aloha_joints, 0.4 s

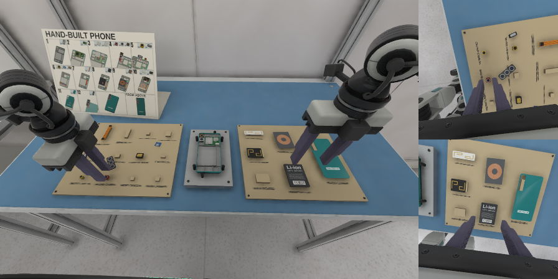R joints 119 55 -117 117 -77 80 -124, 400 -248 99, 0 1 -100, 1 -100 -1, 66. L joints 91 72 -95 122 -92 86 -39, 373 312 40, 0 0 -100, 100 1 0, 22. Torso joints 383. Base. Head 2 50. Camera 147 3 460, 65 2 -76, 3 -100 0
[1.590, 1.251, -1.664, 2.126, -1.603, 1.504, -0.680, 0.17, 2.077, 0.968, -2.048, 2.044, -1.337, 1.400, -2.167, 0.52, 0.383, 0.000, 0.000, 0.000, 0.035, 0.865]

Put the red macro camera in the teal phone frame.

[1.560, 1.246, -1.677, 2.118, -1.632, 1.473, -0.660, 0.17, 2.077, 0.968, -2.048, 2.045, -1.337, 1.400, -2.167, 0.52, 0.383, 0.000, 0.000, 0.000, 0.035, 0.865]
